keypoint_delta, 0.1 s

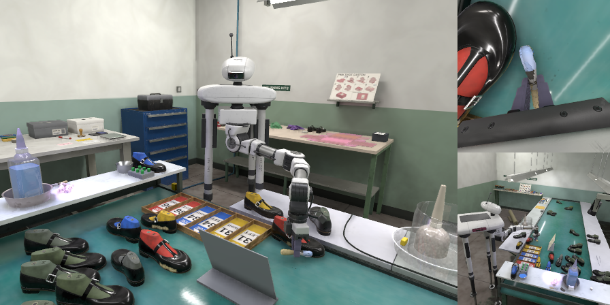R 252 590 918, 1 100 -7, 9 -7 -99, 14. Base. Camera 1326, 0 24 97, 100 -2 0

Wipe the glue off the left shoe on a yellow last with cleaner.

R500506504503499483506501510 B500500500
